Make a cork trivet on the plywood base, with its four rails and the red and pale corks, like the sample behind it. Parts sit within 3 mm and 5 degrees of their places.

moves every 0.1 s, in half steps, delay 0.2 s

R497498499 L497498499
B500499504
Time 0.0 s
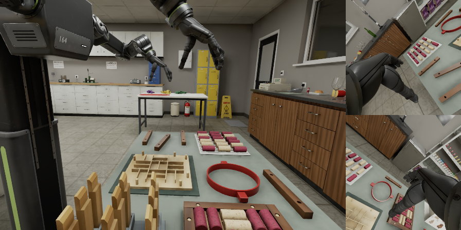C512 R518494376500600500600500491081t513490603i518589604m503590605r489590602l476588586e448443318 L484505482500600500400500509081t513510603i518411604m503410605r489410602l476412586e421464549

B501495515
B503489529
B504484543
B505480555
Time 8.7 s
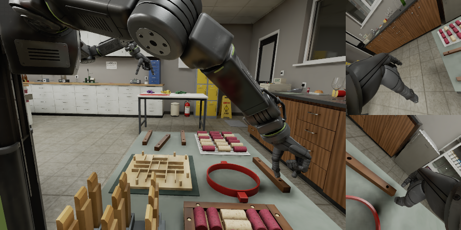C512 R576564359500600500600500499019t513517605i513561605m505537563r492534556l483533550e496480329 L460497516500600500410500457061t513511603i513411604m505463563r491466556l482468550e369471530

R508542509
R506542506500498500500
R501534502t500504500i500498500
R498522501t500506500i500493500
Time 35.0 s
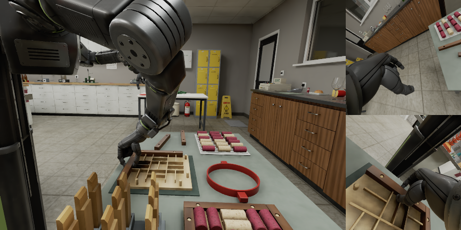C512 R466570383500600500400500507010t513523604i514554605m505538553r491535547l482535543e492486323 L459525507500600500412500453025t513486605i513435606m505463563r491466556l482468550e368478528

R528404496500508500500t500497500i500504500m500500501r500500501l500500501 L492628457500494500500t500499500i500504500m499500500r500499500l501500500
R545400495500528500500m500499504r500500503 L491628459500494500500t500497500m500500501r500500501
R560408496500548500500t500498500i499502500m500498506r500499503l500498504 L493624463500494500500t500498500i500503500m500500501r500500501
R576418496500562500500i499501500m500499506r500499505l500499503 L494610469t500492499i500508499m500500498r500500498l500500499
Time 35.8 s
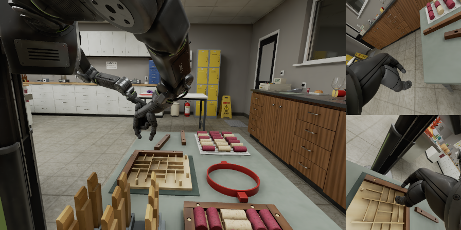C512 R483544382500600500411500547015t512520604i513559605m505536561r491534553l482533548e485473309 L457560497500600500414500449016t513481604i513441605m505464562r492466555l482467550e372499521

R600430494500572500500l500500501e478470473
R600430494500572500500e485470481
R600430494502572499500
R600432494502572499500
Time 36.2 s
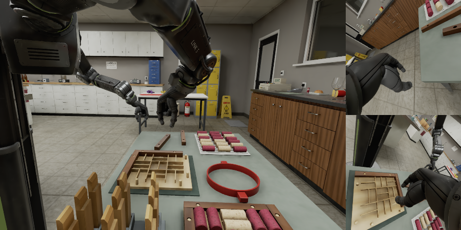C512 R500533381500600500437500578016t512520604i513560605m505536562r491534555l482532550e481468304 L457562497500600500414500449018t513482604i513439605m505463563r492466556l482467550e372500521

R598432495502570499500
R588438496500564500500
R571448496500554500500
R551462497499538498500
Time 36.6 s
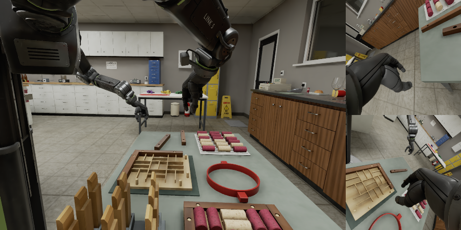C512 R517522380500600500473500596016t512520604i513560605m505536562r491534555l482532550e480465302 L457562497500600500414500449018t513482604i513439605m505463563r492466556l482467550e372500521

R531476498501524497500
R515488498
hold
R500496500500502500500
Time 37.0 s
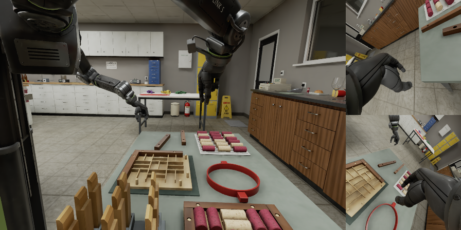C512 R524517380500600500490500600016t512520604i513560605m505536562r491534555l482532550e480464302 L457562497500600500414500449018t513482604i513439605m505463563r492466556l482467550e372500521

R498498501
hold
hold
hold
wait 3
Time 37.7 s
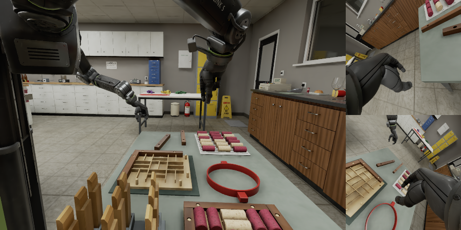C512 R524517380500600500491500600016t512520604i513560605m505536562r491534555l482532550e480464302 L457562497500600500414500449018t513482604i513439605m505463563r492466556l482467550e372500521

B499501496
B498503486
R496498500 B496506472
B493510457
B491513445
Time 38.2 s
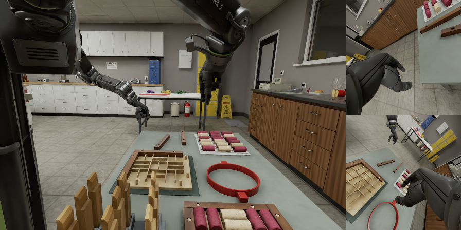C512 R522517375500600500495500600016t512520604i513560605m505536562r491534555l482532550e474464299 L460562495500600500412500453018t513482604i513439605m505463563r492466556l482467550e376500522

B490515436
B489516430
B489517427
B489517428
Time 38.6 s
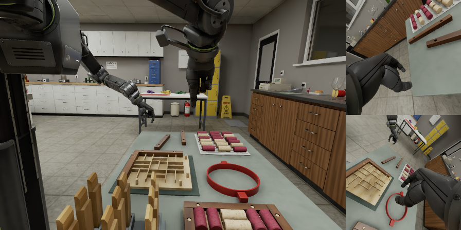C512 R506517352500600500516500599016t512520604i513560605m505536562r491534555l482532550e448464290 L471562483500600500404500473018t513482604i513439605m505463563r492466556l482467550e392500527

B490516433
B491514441
L498500501 B493511451
B495508464
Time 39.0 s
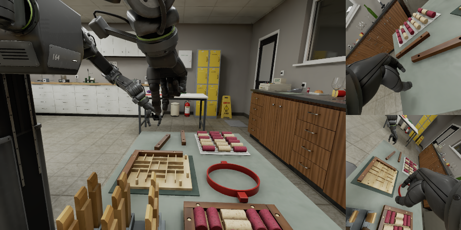C512 R490517337500600500533499594016t512520604i513560605m505536562r491534555l482532550e418464285 L478562471500600500401500490018t513482604i513439605m505463563r492466556l482467550e411500528

B497504479
B498502490
B498504486
B497510470
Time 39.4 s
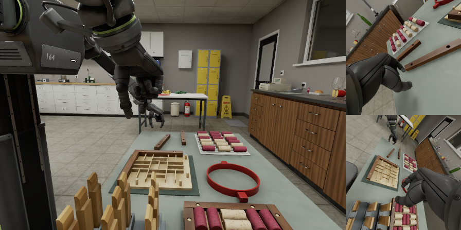C512 R483517331500600500540500592016t512520604i513560605m505536562r491534555l482532550e407464284 L481562466500600500400500497018t513482604i513439605m505463563r492466556l482467550e418500528

L497498502499500498500 B496515452
B495518441
B495519438
B495519441
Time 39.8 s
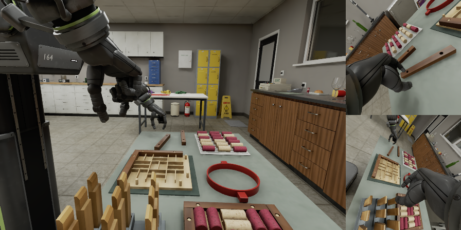C512 R471517323500600500552500586016t512520604i513560605m505536562r491534555l482532550e389464287 L486562457500600500401500510018t513482604i513439605m505463563r492466556l482467550e431500527

B496516450
B497511464
L500500500 B499505483
hold
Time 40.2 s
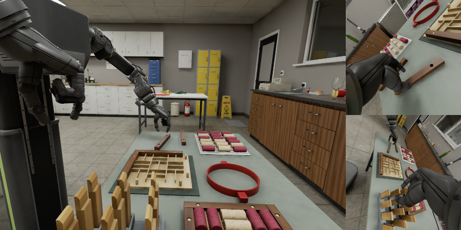C512 R455517318500600500564500577016t512520604i513560605m505536562r491534555l482532550e369464293 L490562448500600500403500525018t513482604i513439605m505463563r492466556l482467550e446500524

hold
hold
hold
hold
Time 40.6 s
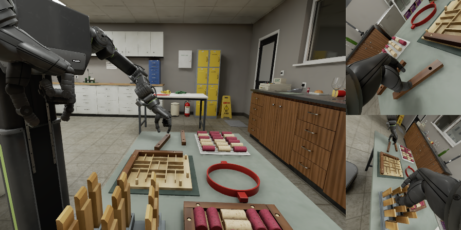C512 R455517317500600500564500577016t512520604i513560605m505536562r491534555l482532550e368464294 L490562447500600500403500525018t513482604i513439605m505463563r492466556l482467550e447500524

hold
hold
hold
L498512501
L497526502
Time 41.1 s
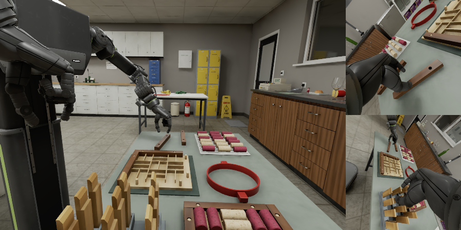C512 R455517317500600500564500577016t512520604i513560605m505536562r491534555l482532550e368464294 L490562447500600500403500525018t513482604i513439605m505463563r492466556l482467550e447500524

L497542502
L498550501
L498548501
L498540501t500497500i500502500
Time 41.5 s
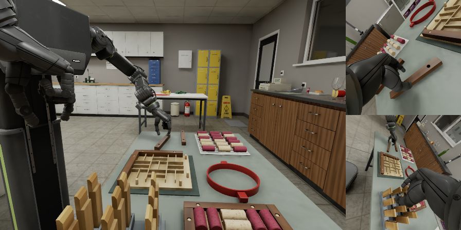C512 R454517317500600500564500577016t512520604i513560605m505536562r491534555l482532550e368464294 L490569447500600500403500526018t513482604i513439605m505463563r492466556l482467550e446502523

L498526501t500495500i500507500
L498514501t500495500i500510500
L498506501t500496500i500504500
Lt500496500i500504500
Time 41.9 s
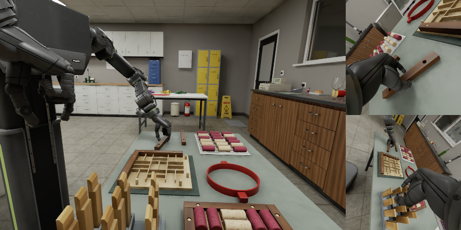C512 R454517317500600500564500577016t512520604i513560605m505536562r491534555l482532550e368464294 L490573447500600500403500526011t513478604i513445605m505464563r492466556l482467550e445505522

Lt499500500i500502500
Lt500496499i500506498m500500499r500500499l500500499
Lt501491497i502510496m500500497r500500497l500500498
L498496501t501488496i502511496l501500498
L498478501t501489497m500500497r500500498l501500498
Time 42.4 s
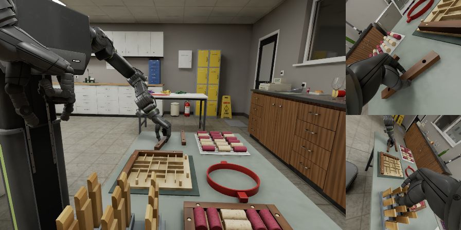C512 R454517317500600500564500577016t512520604i513560605m505536562r491534555l482532550e368464294 L490574447500600500403500525008t513477604i513448605m505463562r492466555l482467550e445505522

L497454499t501489497m500500497r500500498l501499498
L498426485500502500500r500500498
L500408463500508500500m500500497r500500498l500500498
L500416431500528500500
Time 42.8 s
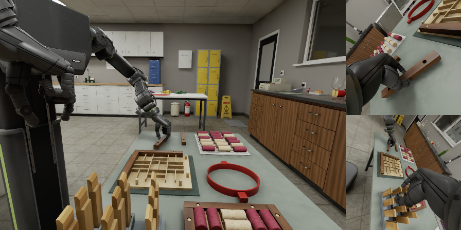C512 R454517317500600500564500577016t512520604i513560605m505536562r491534555l482532550e368464294 L490570447500600500403500525007t513476604i514449605m505463558r492466552l483467547e446503523

L500436403500548500500i501510497m500500497r500500498l500500498e548504459
L500462383500560500500
L502480370500564500500
L501492364498564501500m500499498r500499498l500499499
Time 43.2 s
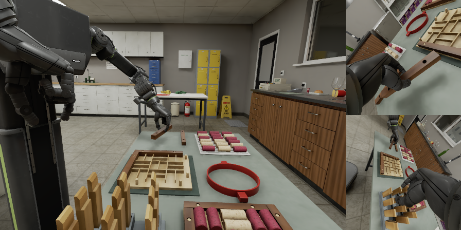C512 R454517317500600500564500577016t512520604i513560605m505536562r491534555l482532550e368464294 L490557435500600500409500541007t513476604i513449605m505463555r492466550l482467545e453503517

L500496362498564501500
L501498359497564499500
L501498359499564498500
L501498359499566498500
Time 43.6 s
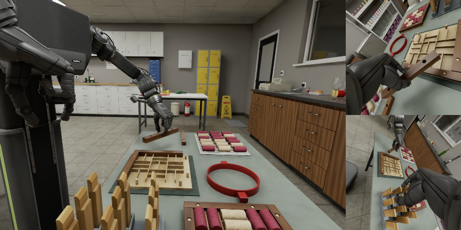C512 R455517317500600500564500577016t512520604i513560605m505536562r491534555l482532550e368464294 L491556413500600500429499571008t513476604i513449605m505462553r492466548l482466544e461508502

L501498359497566499500e553486378
L501498359498564501500
L502498361497564499500
L501504368497566499500
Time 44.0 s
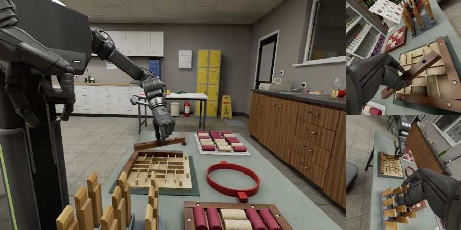C512 R454517317500600500564500577016t512520604i513560605m505536562r491534555l482532550e368464294 L491556390500600501460499592008t513476604i513449605m505462552r492466548l482466544e470507482

L501512380497564499500
L500528406497548499500
L498540432
L499540462
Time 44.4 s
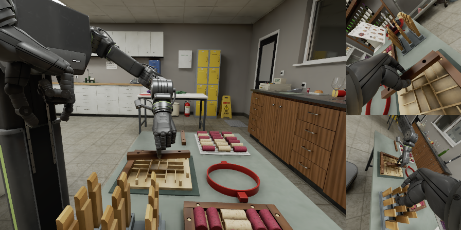C512 R454517317500600500564500577016t512520604i513560605m505536562r491534555l482532550e368464294 L491558367500600501499499600008t513476604i513449605m505462552r492466548l482466544e473503460

L499530482
L500518496
hold
hold
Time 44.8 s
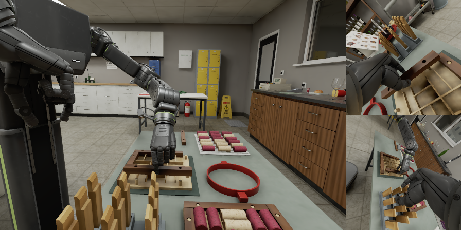C512 R454517317500600500564500577016t512520604i513560605m505536562r491534555l482532550e368464294 L491563361500600500503500600008t513476604i513449605m505462552r492466548l482466544e470505453

hold
hold
L500502504
L501506506500498500500
L501510506
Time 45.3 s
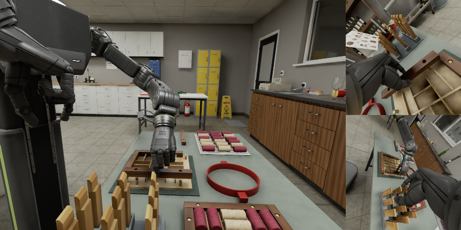C512 R454517317500600500564500577016t512520604i513560605m505536562r491534555l482532550e368464294 L491564361500600500503500600008t513476604i513449605m505462552r492466548l482466544e470505453

L500510504
hold
L498502501
hold
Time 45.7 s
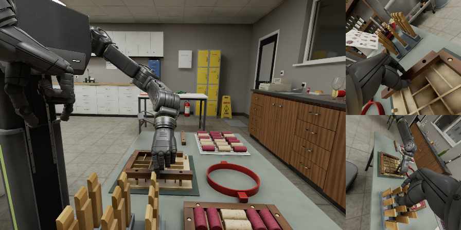C512 R454517317500600500564500577016t512520604i513560605m505536562r491534555l482532550e368464294 L492566362500600500502500600008t513476604i513449605m505462552r492466548l482466544e470506453

hold
hold
L498496501499500498500
L498494501
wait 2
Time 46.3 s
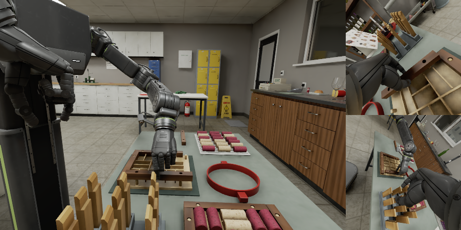C512 R454517317500600500564500577016t512520604i513560605m505536562r491534555l482532550e368464294 L492566361501600500502500600008t513476604i513449605m505462552r492466548l482466544e470506453

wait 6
L498500504
L498502504
L498506504
L499512503
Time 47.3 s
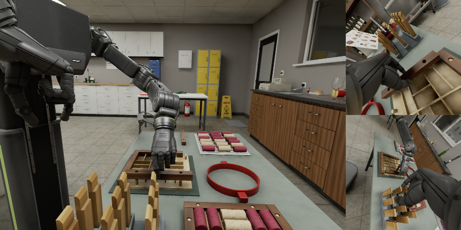C512 R454517317500600500564500577016t512520604i513560605m505536562r491534555l482532550e368464294 L492566361501600500502500600008t513476604i513449605m505462552r492466548l482466544e470506453

L499514503
L499512503
L499508503
hold
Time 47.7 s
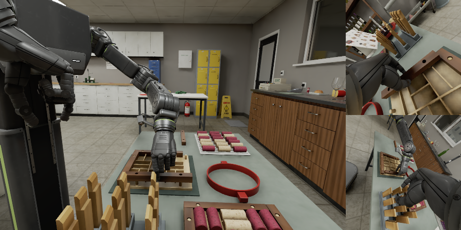C512 R454517317500600500564500577016t512520604i513560605m505536562r491534555l482532550e368464294 L492568361501600500502500600008t513476604i513449605m505462552r492466548l482466544e469506452

hold
hold
L498506504
L498512504
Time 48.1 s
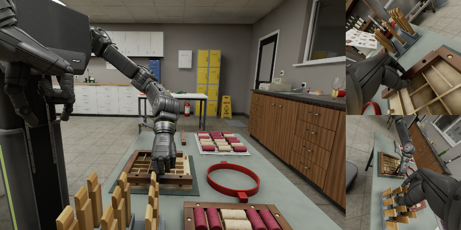C512 R454517317500600500564500577016t512520604i513560605m505536562r491534555l482532550e368464294 L492569361501600500502500600008t513476604i513449605m505462552r492466548l482466544e469507452

L498514501
L498512501t501492498i501508498r500499500l500499499
Lt500497499i500503499l500500499
Lt500501500i500499500r500501500l500501500
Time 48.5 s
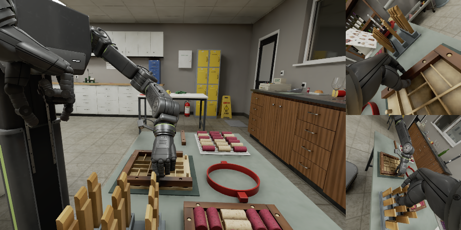C512 R454517317500600500564500577016t512520604i513560605m505536562r491534555l482532550e368464294 L492571361501600500502500600008t513476604i513448605m505462552r492465548l482465543e468507451

Lt500501500r500501500l500501501
L499500503t500502500i500498500l500500501
Lt500502500i500498500
Lt500503500i500497500
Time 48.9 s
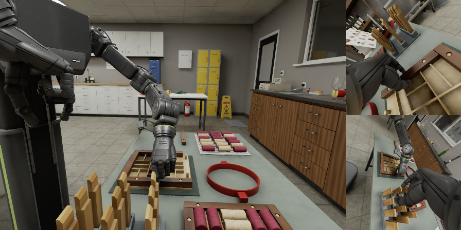C512 R454517317500600500564500577016t512520604i513560605m505536562r491534555l482532550e368464294 L492571361501600500502500600011t513478604i513446605m505462552r492466548l481466544e468508451

Li500496500m500501503r500500502l500500501
Li500496500m500501506r500499504l500500503
Lm500501507r500500505
L499494503m500500505r500500502l501501504
L499476503m500500504r500501504
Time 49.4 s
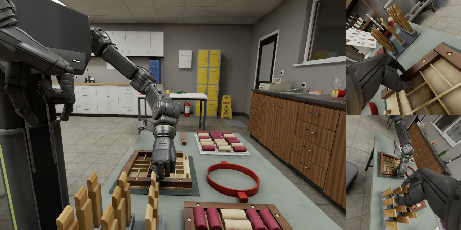C512 R454517317500600500564500577016t512520604i513560605m505536562r491534555l482532550e368464294 L492571361501600500502500600015t512480604i513441605m505464558r492465551l481466546e468508451

L499452507t500502500i500498500m500500502l501501503
L504426528500492500500m500500502r500500502l500500501
L510414554500482500500l500500501
L517428587500464500500e529478603
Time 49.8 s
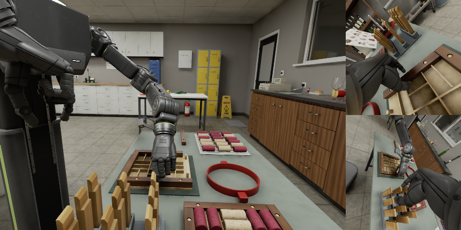C512 R454517317500600500564499577016t512520604i513560605m505536562r491534555l482532550e368464294 L492566362501600500501500600017t512482604i513439605m505464562r492466555l482467550e470506454

L521452614501450502500r500500501
L526476635501440502500
L528490643501436502500
L529496645500436500500
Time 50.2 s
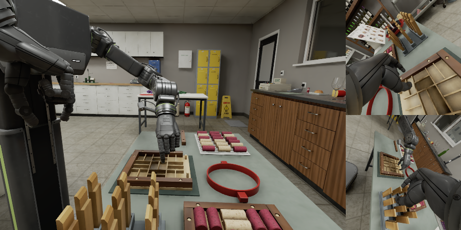C512 R454517317500600500564499577016t512520604i513560605m505536562r491534555l482532550e368464294 L495556375501600500482500598018t512482604i513439605m505464562r492466555l482467550e473504473

L530500646500436500500
L530500646500436500500
L530500646500436500500
L530500646500436500500
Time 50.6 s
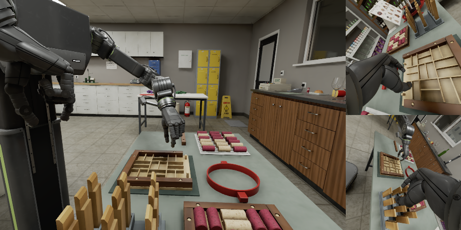C512 R454517317500600500564499577016t512520604i513560605m505536562r491534555l482532550e368464294 L500556398501600500448500585018t512482604i513439605m505464562r492466556l482467550e468504493

L530500646500436500500e458478593
L528500647501436502500e460472584
L528500647501436502500e461468577
L529500645501436502500e461466570
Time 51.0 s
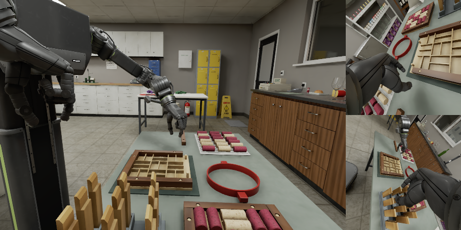C512 R454517317500600500564499577016t512520604i513560605m505536562r491534555l482532550e368464294 L505556422501600499421501561018t512482604i513439605m505464562r492466556l482467550e461502510

L529502645502436499500e462466563
L528506638502434499500e468468553
L525514630502434499500
L522528607500448500500
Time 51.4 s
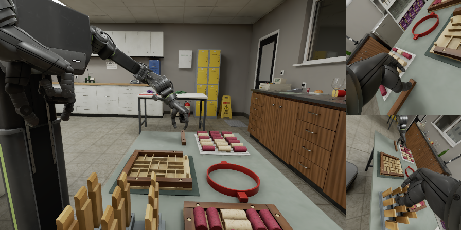C512 R454517317500600500564500577016t512520604i513560605m505536562r491534555l482532550e368464294 L510556446500600500404500529018t512482604i513439605m505464562r492466556l482467550e454496521

L516542581500468500500
L509540548
L504532523
hold
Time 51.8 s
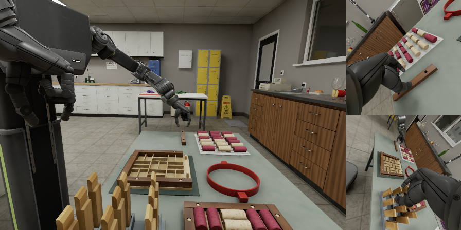C512 R454517317500600500564500577016t512520604i513560605m505536562r491534555l482532550e368464294 L514561462500600499400500502018t512482604i513439605m505464562r492466556l482467550e451494525

hold
hold
L498500501
hold
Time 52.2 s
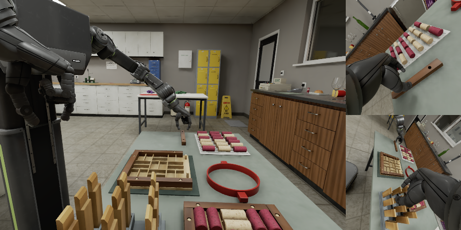C512 R454517317500600500564500577016t512520604i513560605m505536562r491534555l482532550e368464294 L514564464500600500400500501018t512482604i513439605m505464562r492466556l482467550e451495525

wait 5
L497520499
L497540499
L497554499
L497552499t500498500i499502500
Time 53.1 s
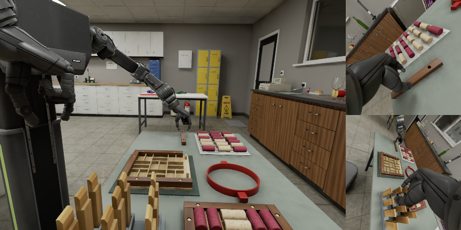C512 R454517317500600500564500577016t512520604i513560605m505536562r491534555l482532550e368464294 L514568464500600500400500501018t512482604i513439605m505464562r492466556l482467550e450496524

L498538501t500492500i500508500
L498522501t500498500i500503500
L498510501t501494499i501506499m500500499r500500499l500500499
Lt500498500i500504500m499500500l500501500
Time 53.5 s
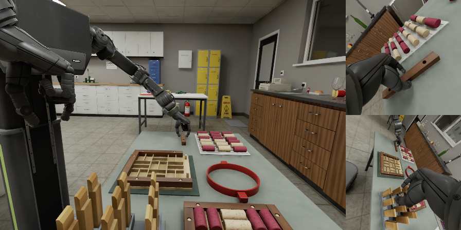C512 R455517317500600500564500577016t512520604i513560605m505536562r491534555l482532550e368464294 L514574464500600500400500501011t512478604i513444605m505464562r492466556l482467550e450500522

hold
Lt500502500i500499500
Lt501497499i501503498m500500499l500499499
L498496501t501492498i501508497m501500497r500500498l501500498
L498476501t501489497i501511497l501500498
